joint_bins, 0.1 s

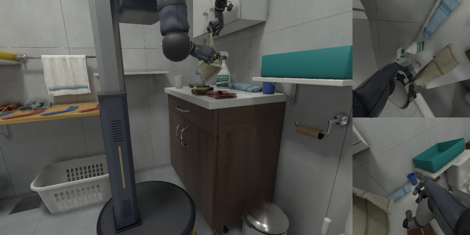R joints 0 12 -64 116 -56 -78 139, 412 22 1053, 70 52 -49, 60 -80 0, 29, tips 16 16 107, 16 77 108, 7 43 74, -10 41 66, -22 39 60. L joints 110 14 -118 93 87 -102 65, 495 161 1212, -46 61 -65, -89 -26 39, 0, tips 18 -38 107, 22 -53 107, 6 -45 63, -10 -43 56, -22 -42 51. Torso joints 901. Base. Camera -162 -812 1000, 38 89 -26, 91 -41 -3

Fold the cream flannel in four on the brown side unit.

129 122 127 122 123 124 130 76 128 128 128 128 128 128 128 128 128 128 128 128 128 128 128 127 128 128 126 130 127 130 0 128 128 128 128 128 128 128 128 128 128 128 128 128 128 128 129 128 128 128
